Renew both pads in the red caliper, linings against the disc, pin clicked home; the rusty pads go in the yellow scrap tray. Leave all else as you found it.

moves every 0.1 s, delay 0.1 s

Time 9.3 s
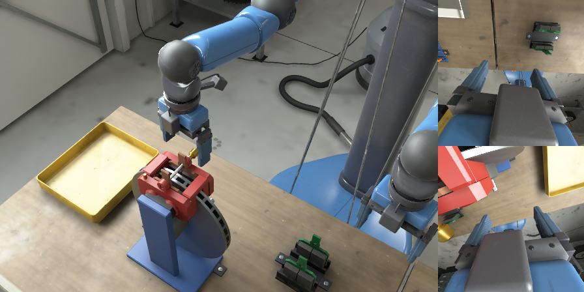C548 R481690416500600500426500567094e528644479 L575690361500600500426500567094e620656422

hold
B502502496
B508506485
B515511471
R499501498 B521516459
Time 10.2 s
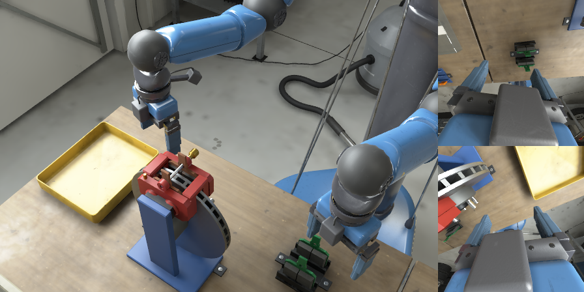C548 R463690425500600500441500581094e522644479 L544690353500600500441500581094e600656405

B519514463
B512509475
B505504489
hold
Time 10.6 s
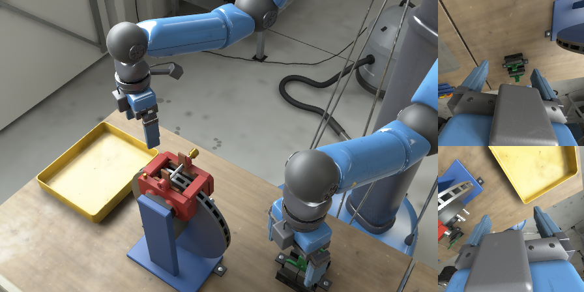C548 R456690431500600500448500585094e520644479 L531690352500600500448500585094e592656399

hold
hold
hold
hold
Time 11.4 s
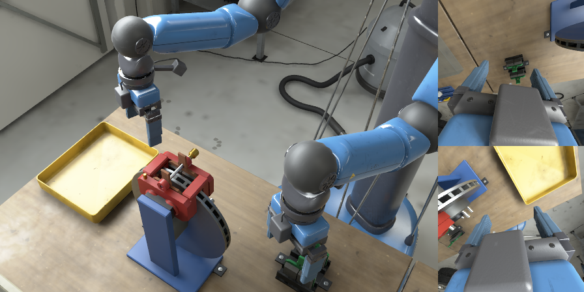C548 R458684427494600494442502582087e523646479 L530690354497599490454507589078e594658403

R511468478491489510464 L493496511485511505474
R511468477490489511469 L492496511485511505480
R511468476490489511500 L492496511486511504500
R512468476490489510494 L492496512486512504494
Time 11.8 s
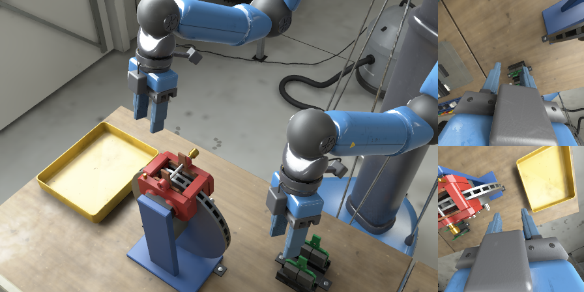C548 R463672418482596479431503572042e527648479 L527688358488595472467523592044e599660409

R511468477490489509500 L492495514486512504500
R511471479491490509500 L492495515486511505496
R509477484493492507500 L492494515486511505500
R506485490496495505500 L492494516485511504497
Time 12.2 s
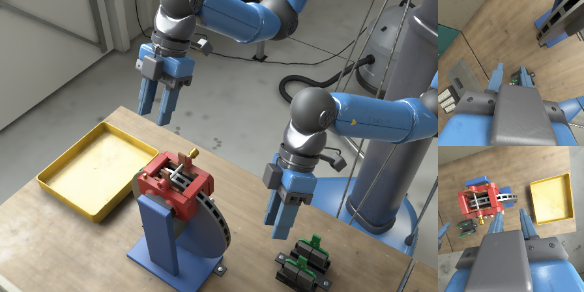C548 R468659408473589463420501560038e530650478 L523686364476586455481541589034e607663416

R502492495498498503500 L491494517485511504500
R500498498499499501500 L491494517486511505500
L491493517486511505500
L492493518486511504500
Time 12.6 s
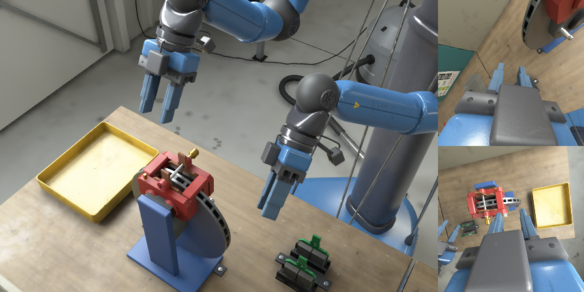C548 R469656406471587459418500557038e531650478 L520683372462572443492559580031e616664420

L492493518486512504500
L491493518486512505500
L491493519486511505500
L491493519485511504500
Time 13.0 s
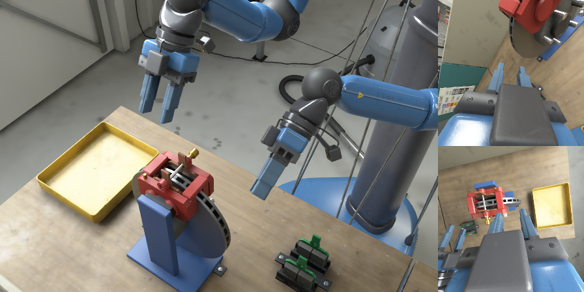C548 R469656406471587459418500557038e531650478 L515679381445554436501577564031e626664422

L490493519485511504500
L490493519486511505500
L490493518486512505500
L490493518486512504500
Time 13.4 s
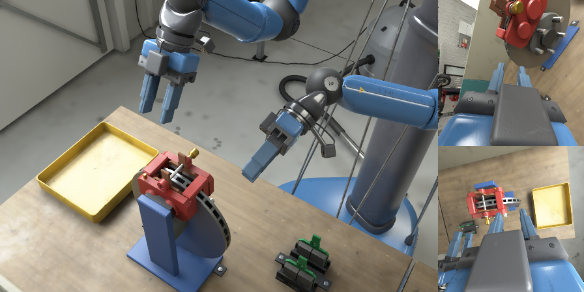C548 R469656406472587459418500557038e531650478 L511677389432537436505588547031e630663421

L489492518486511504500
L488493517486511505500
L486494516486511505500
L485494514485511504500
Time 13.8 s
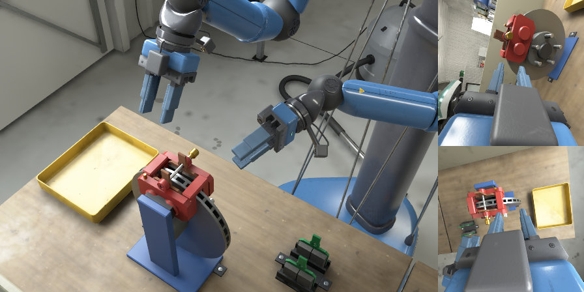C548 R469656406471587459418500557038e531650478 L506674396420519443505597525031e632663420

L481493511485512504500
L479494506487511504500
L481496501490508503500
L485498497494505502500
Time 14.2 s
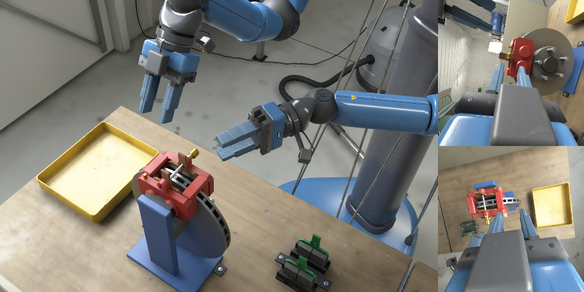C548 R469656406471587459418500557038e531650478 L498671400411503455501600504031e630663421

L491500497
hold
hold
L501499500
hold
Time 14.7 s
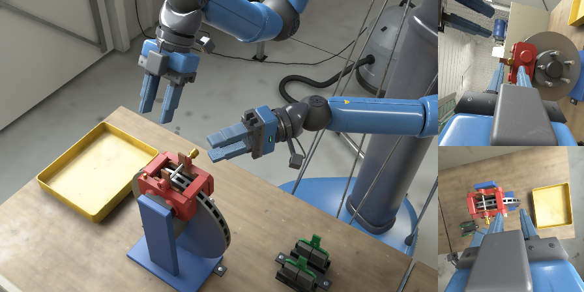C548 R469656406471587459418500557038e531650478 L494671399410500457500600500031e627664421

hold
hold
L496499498
L490499495
L486499493
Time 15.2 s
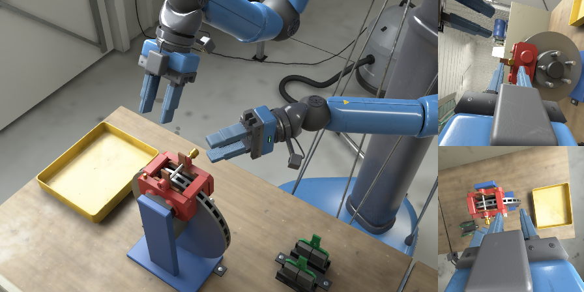C548 R469656406471587459418500557038e531650478 L493671399410500457500600500031e626664421

L484499493
L486499493499500500500
L489499495
L495500498
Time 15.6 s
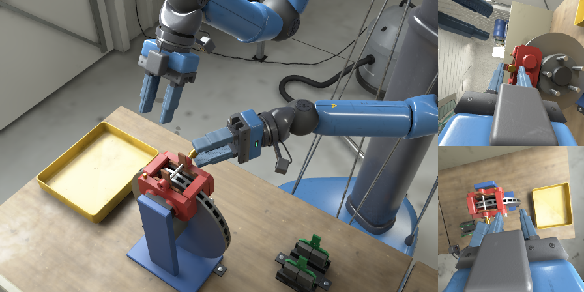C548 R469656406472587459418500557038e531650478 L487671396410500457500600500031e620664421

hold
hold
L500499500500500500469
hold
hold
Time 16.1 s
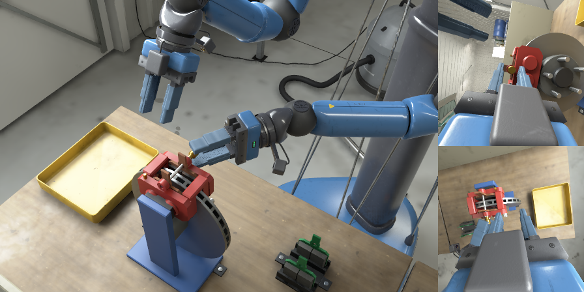C548 R469656406471587459418500557038e531650478 L486671395410500457500600500031e618664421

hold
hold
hold
L501499501
L504499506
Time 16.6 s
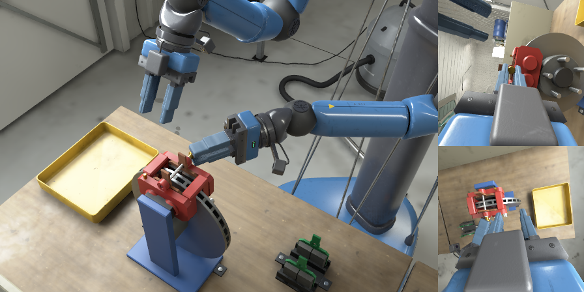C548 R469656406471587459418500557038e531650478 L486671395410500457500600500014e618664421

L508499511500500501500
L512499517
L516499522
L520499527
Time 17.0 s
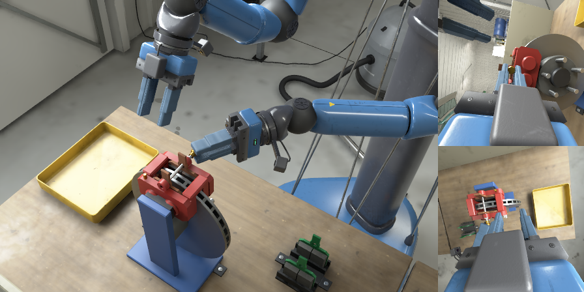C548 R468656405472587459418500557038e531650478 L487671397410500456500600500014e620664421

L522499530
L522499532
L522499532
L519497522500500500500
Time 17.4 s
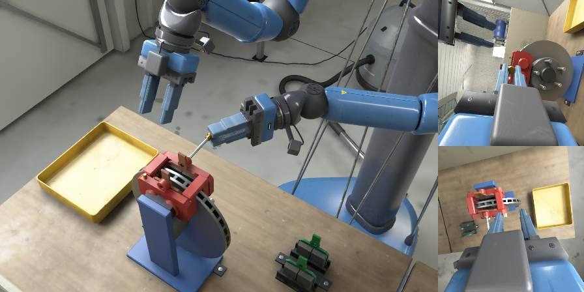C548 R469656407471587459418500557038e531650478 L497670411410500457500600500014e628664420

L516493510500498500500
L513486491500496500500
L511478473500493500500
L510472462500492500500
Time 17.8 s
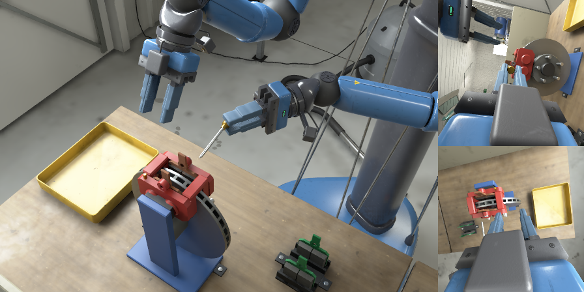C548 R469656406472587459418500557038e531650478 L502666410412500453500600500017e631663419

L511469457500491500500
L512468454500491501500
L513469453500491501500
L516473453500492500500
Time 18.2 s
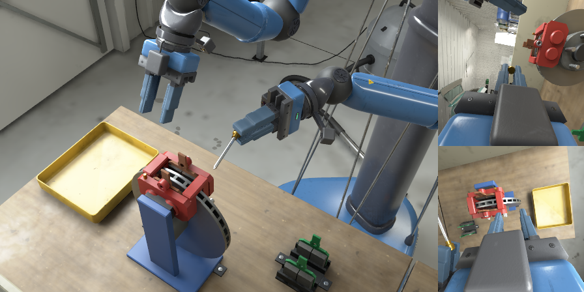C548 R469656406471587459418500557038e531650478 L507652391419500442500600500014e634663420

L520476453500492500500
L523478453499493500500
L526480454499493500500
L528481455500494500500
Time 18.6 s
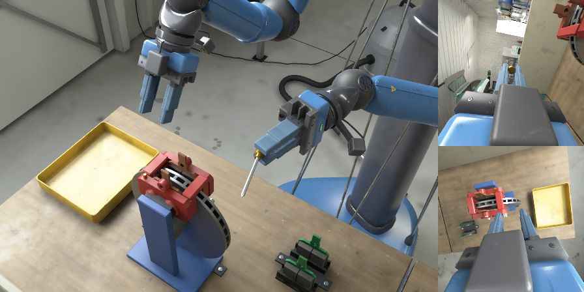C548 R469656406472587459418500557038e531650478 L516642369425500433500600500014e636663424

L529482456500494500500
L531484455500494500500
R501500499 L531485455500494500500
R506501496 L532486456500495501500
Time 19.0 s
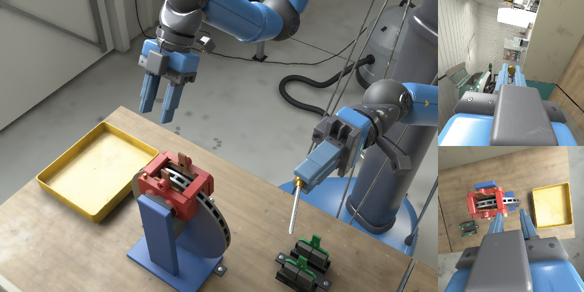C548 R469656406471587459418500557038e531650478 L530635350431500427500600500014e635662429

R513501493 L533487456500495500500
R521498486 L534487457500495500500
R527496480 L533488458500495500500
R527497477 L530491463500496500500
